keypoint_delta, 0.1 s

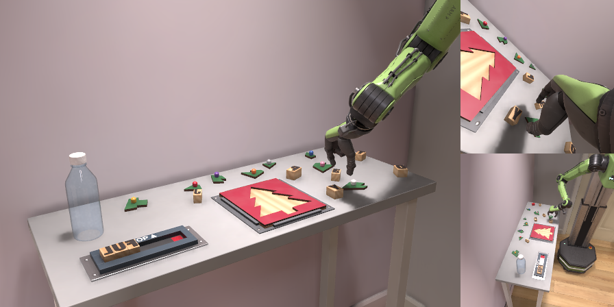R 268 411 1065, 15 98 15, -45 -7 89, 31, tips 15 15 124, 15 78 126, 6 43 74, -10 40 66. Base. Camera 491, -1 33 94, 100 3 0

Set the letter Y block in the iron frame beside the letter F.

R498501498502499497498498505t500500500m499500500r500500500 B501500500
